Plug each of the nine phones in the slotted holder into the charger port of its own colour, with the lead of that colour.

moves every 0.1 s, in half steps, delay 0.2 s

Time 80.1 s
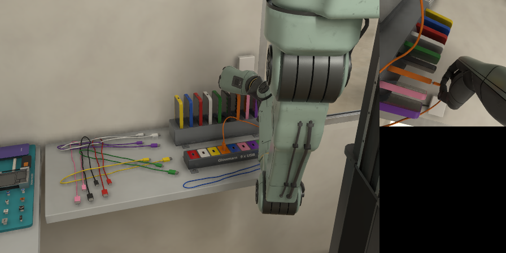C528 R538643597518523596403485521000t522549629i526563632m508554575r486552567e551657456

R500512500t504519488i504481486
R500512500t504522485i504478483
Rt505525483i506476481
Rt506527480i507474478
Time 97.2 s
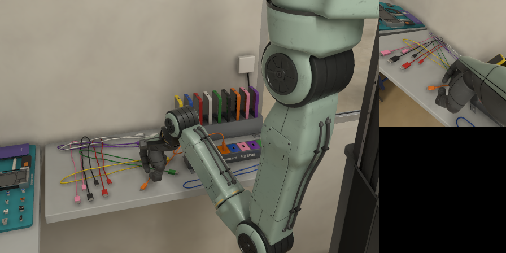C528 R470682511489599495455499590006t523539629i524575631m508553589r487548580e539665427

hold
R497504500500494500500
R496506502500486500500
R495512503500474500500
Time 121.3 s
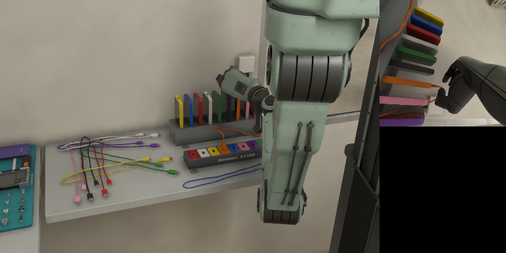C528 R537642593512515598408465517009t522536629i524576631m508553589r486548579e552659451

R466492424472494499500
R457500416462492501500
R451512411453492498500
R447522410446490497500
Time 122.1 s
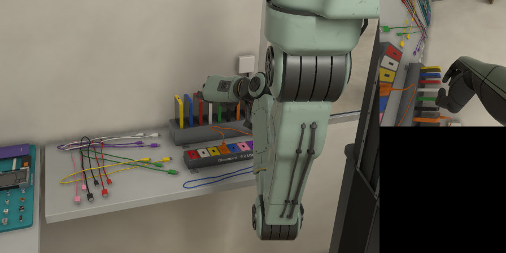C528 R518647556503567574405479523008t522537629i524576631m508553590r486548579e548663441

R441558413436486499500
R444564418438486498500
R447566424439488499500
R455566436446490500500
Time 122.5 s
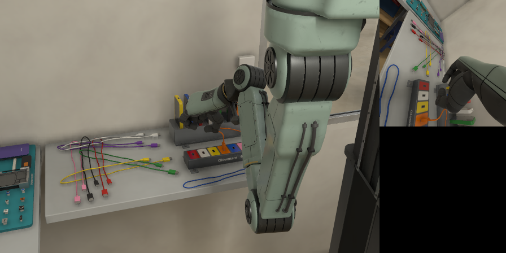C528 R505661535499593536403491522008t522537629i524576631m508553590r486548579e545661445

R463566448456490501500
R474558460467492500500
R481544473477494501500
R489532485486496501500
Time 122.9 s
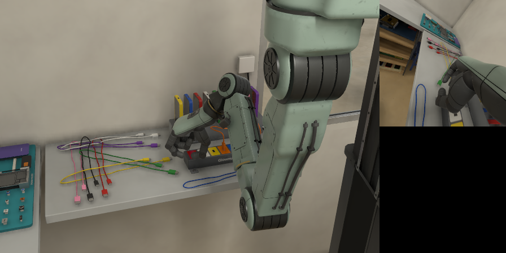C528 R496676520499600500401499517008t522537629i524576631m508553590r486548579e542661447

R495520493
R500510497
hold
hold
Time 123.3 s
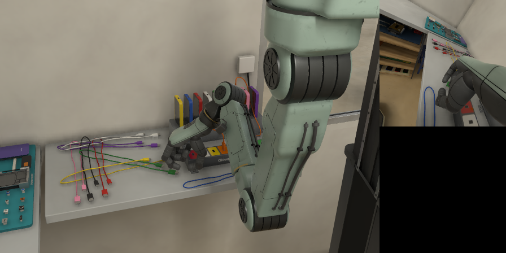C528 R494682517499600491401500514008t522537629i524576631m508553590r486548579e542661447

R500500500t500499500
R500506494500502500500t500502500i500496500
R499512489500504500500t501504500i501495500
R499522480500504500500i501495500
R500532476500506500500t500503500i500495500
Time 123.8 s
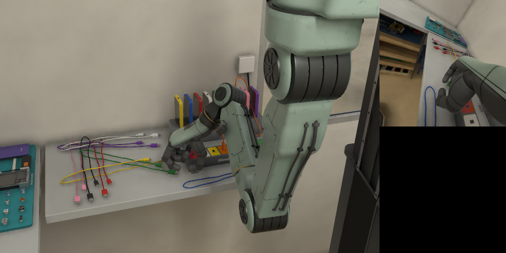C528 R494683516499600491401500515008t522537629i524575631m508553590r486548579e542661445

R499534480500506500500t500503500i501495500
R501528487i501495500
R500518494t500504500i501495500
R500512497500502500500t500504500i500495500
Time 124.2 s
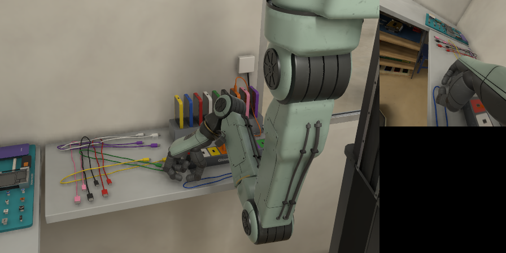C528 R494689512498600491402500519000t522541629i524569631m508553590r486548579e543663438

R500506500t500504500i500497500
Rt500505500i500497500
Rt500505499i501496499
Rt500505499
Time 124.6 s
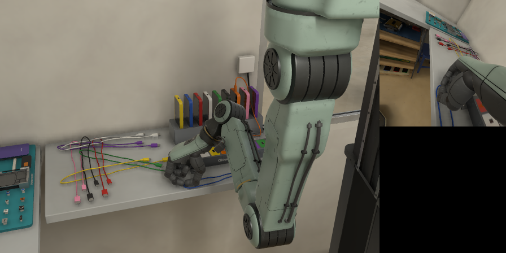C528 R494692511498600491402500520000t522545629i525563630m508553590r486548579e543663436

Rt500501499i500499500
Rt500505497i500496498m500500499r500500499
Rt501509495i501493496m500499496r500500497
Rt502512493i502490494r500500496
R500498500m500500496
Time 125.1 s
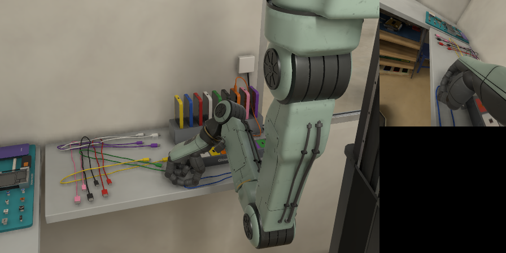C528 R494692511498600491402500520000t522547630i525562631m508553590r486548579e543663436

R500492500m500500496r500500497
R500484500m500500496r500500497
R500480500m500500496r500500497
R500488500m500500496r500501497
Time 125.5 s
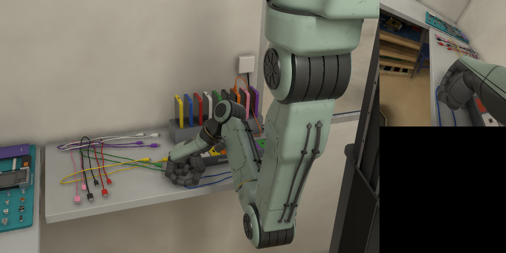C528 R494691511498600491402500520000t522547629i525562631m508552585r486548575e543663437

Rm500500496r500501497
Rm500500496r500501497
R500500500m500501497r500501497
Rr500501498
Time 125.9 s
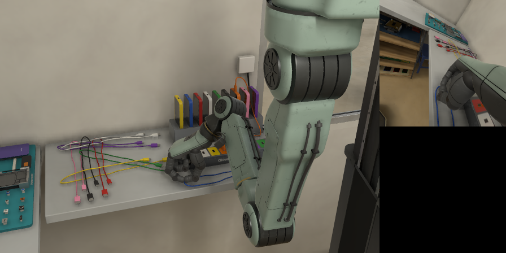C528 R494688511498600491402500520000t522547629i525562631m508552579r486549571e543663437

R500498500m500502499r500502498
R496490499500502500500m500501499
R490476499500504500500
R481458497500508500500
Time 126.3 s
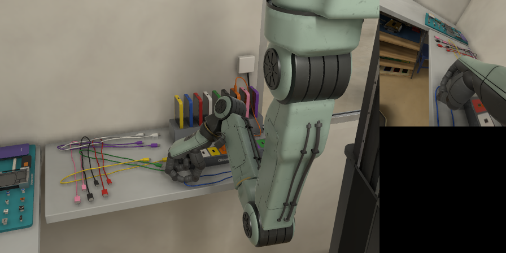C528 R494688511498600491402500520000t522547629i525562631m508553576r486550568e543663438

R473440497500512500500
R464422498500516500500
R457408497501520501500
R456404496502524504500
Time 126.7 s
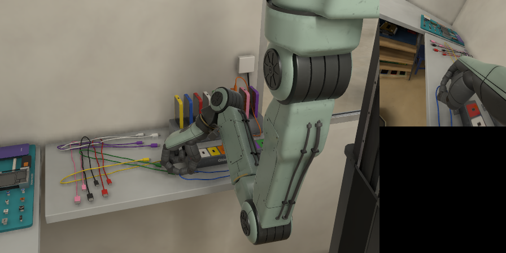C528 R490679511498600491403500526000t522547629i525562631m508554576r486551567e542663440

R456402496505528507500
R454402494508536509500
R456404493508544512500
R458408493509552516500
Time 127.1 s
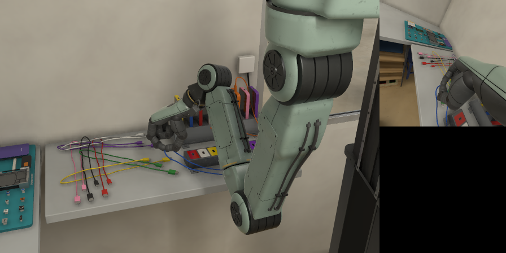C528 R480658510494600494410497544000t522547629i525562631m508554576r486551567e536660446

R460412491511558518500
R465422491511554518500
R470436492511548515500
R471442493512546513500
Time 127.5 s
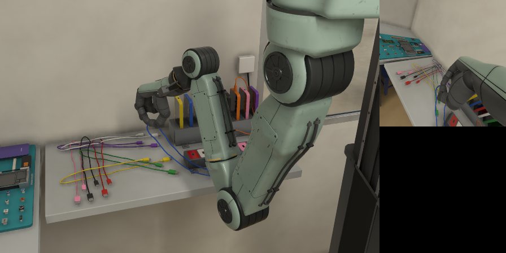C528 R470637509482598507435483574000t522547629i525562631m508554576r486551567e528659447

R473446495512546511500
R476450494512546511500
R474450493512544511500
R477454493510544509500
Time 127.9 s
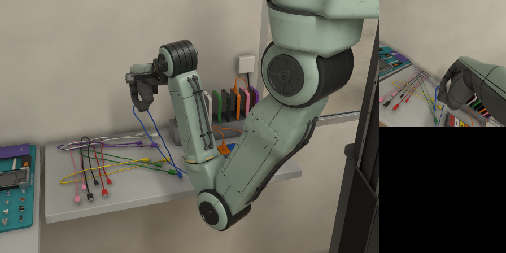C528 R464623508477595522468471590000t522547629i525562631m508554576r486551567e517656445

R480460493510548509500
R480462493512550508500
R483466493510548506500
R485472492507546507500
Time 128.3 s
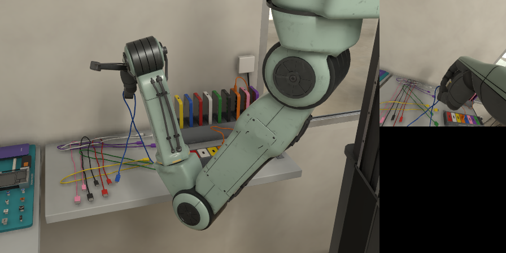C528 R459613508479590538504462592000t522547629i525562631m508554576r486551567e503652441

R488480495506538505500
R494488498504526504500
R497494500
R500498500501504499500
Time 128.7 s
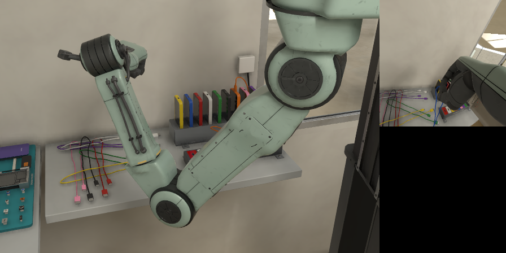C528 R456606506489586549537458583000t522547629i525562631m508554576r486551567e492646437

hold
hold
hold
hold
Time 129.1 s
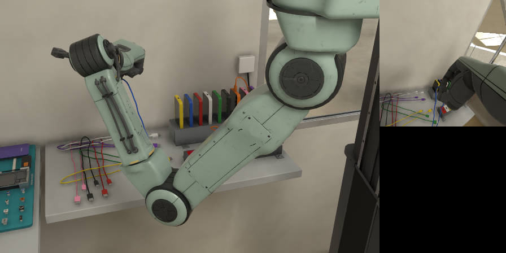C528 R456605506492586551542457580000t522547629i525562631m508554576r486551567e491645437

hold
hold
hold
hold
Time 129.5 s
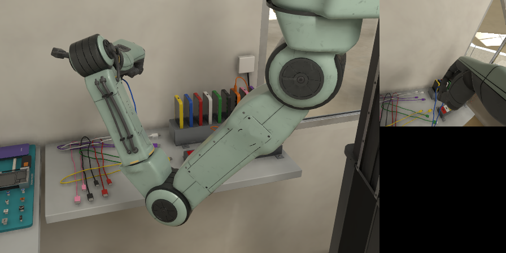C528 R456605506492586551542457580000t522547629i525562631m508554576r486551567e491645437

hold
hold
hold
hold
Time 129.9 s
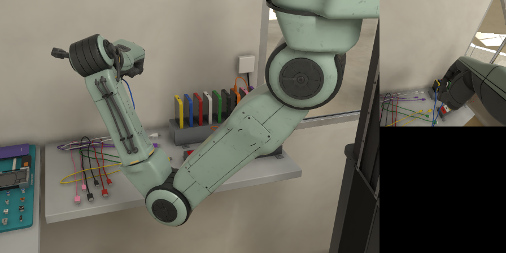C528 R456605506492586551542457580000t522547629i525562631m508554576r486551567e491645437

hold
hold
hold
hold
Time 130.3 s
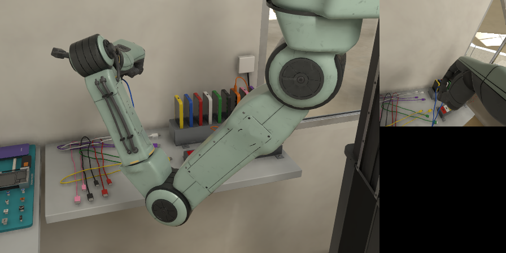C528 R456605506492586551542457580000t522547629i525562631m508554576r486551567e491645437

hold
hold
hold
hold
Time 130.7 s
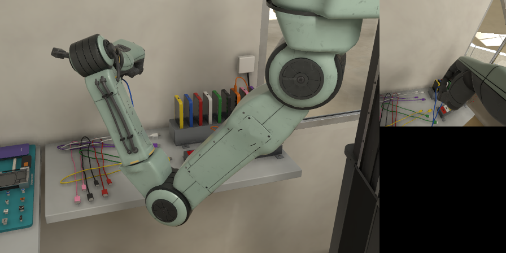C528 R456605506492586551542457580000t522547629i525562631m508554576r486551567e491645437

hold
hold
hold
hold
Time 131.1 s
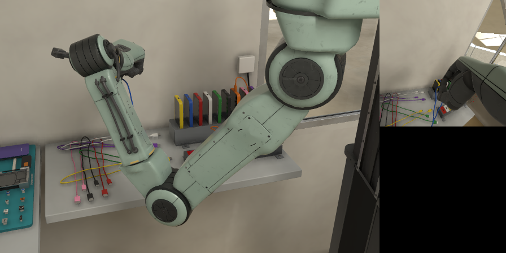C528 R456605506492586551542457580000t522547629i525562631m508554576r486551567e491645437

hold
hold
hold
hold
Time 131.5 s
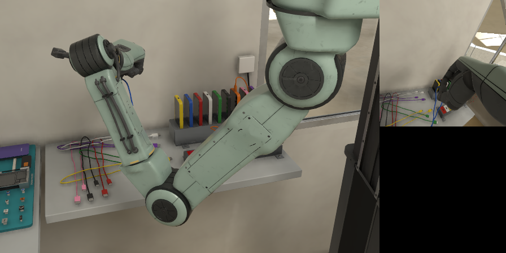C528 R456605506492586551542457580000t522547629i525562631m508554576r486551567e491645437

hold
R494498498500500503500
R487496497502502504500
R480496496502504504500
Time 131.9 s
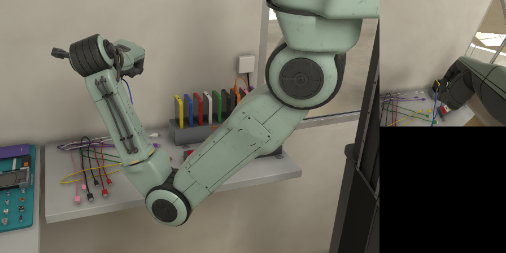C528 R456605506492586551542457580000t522547629i525562631m508554576r486551567e491645437

R477498493503508505500
R483500495505512507500
R494502498506514505500
R511508502507518507500
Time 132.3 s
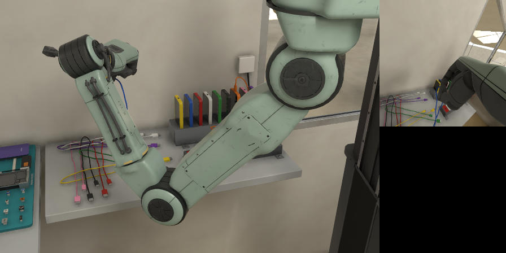C528 R451604505491584553547457577000t522547629i525562631m508554576r486551567e488644436

R532514507509522505500
R555524514507524504500
R569532519506524502500
R578540521506522502500
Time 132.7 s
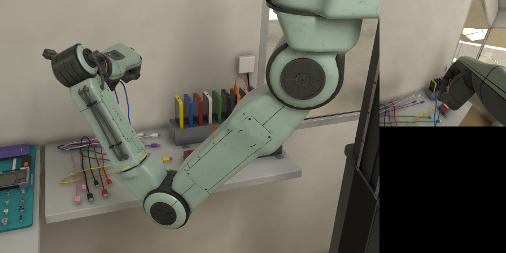C528 R456607506496581559560455566000t522547629i525562631m508554576r486551567e490645435

R581548521503520503500
R579554519502520504500
R578560518500518506500
R575564518498514509500
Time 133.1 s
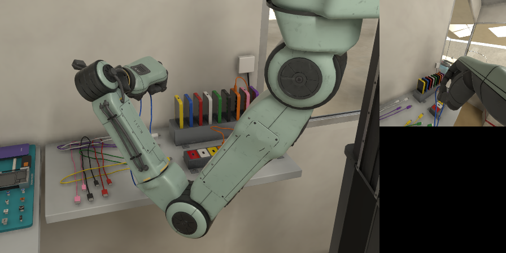C528 R474616511503579562571455554000t522547629i525562631m508554576r486551567e501652435

R575566518495512509500
R575568518494512510500
R572568518491512510500
R572568518489512512500
